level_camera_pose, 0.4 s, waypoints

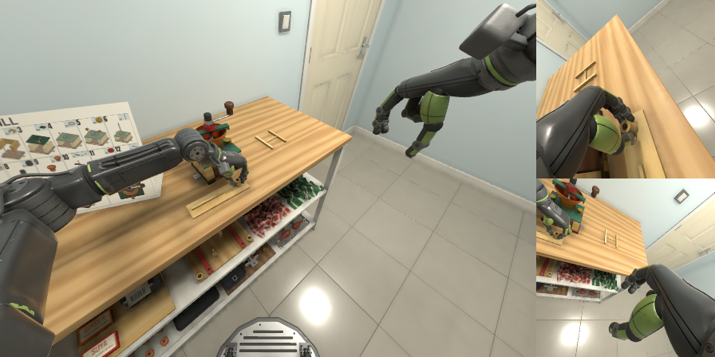R 236 195 294, 0 100 0, -29 0 96, 60, tips 15 9 125, 24 85 126, 6 84 125, -10 40 66, -21 39 60. L -103 467 442, 0 100 0, -70 0 -71, 14, tips 15 -30 124, 23 -58 125, 6 -61 125, -10 -42 57, -22 -42 51. Base. Head 0 46. Camera 499, 0 72 70, 100 0 0
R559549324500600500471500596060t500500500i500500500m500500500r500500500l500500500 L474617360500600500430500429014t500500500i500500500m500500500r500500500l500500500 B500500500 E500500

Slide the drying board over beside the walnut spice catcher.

Rm500499500l501500500 L476616362500600500430500429000t500498500i500501500m500501500r500501500
